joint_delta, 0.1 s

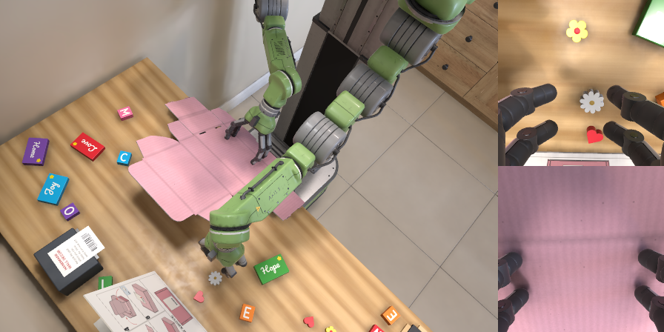R joints -51 -51 71 79 5 -95 -10, 376 11 21, 51 1 -86, 0 100 1, 100, tips 19 -58 147, 18 58 146, -18 58 147, -18 -58 147. L joints 3 50 18 31 42 -123 -50, 683 229 100, 0 1 -100, -1 100 1, 43, tips 18 30 147, 18 -29 146, -18 -29 147, -18 29 147. Torso joints 712. Base. Camera 909 369 1140, -39 -24 -89, -71 70 13

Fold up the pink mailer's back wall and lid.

R502504493495491510497501t500501500i500501501m500499500r500499500 L471494503508504493532518t500509500i500491500m500492500r500508500 T499 B500500500
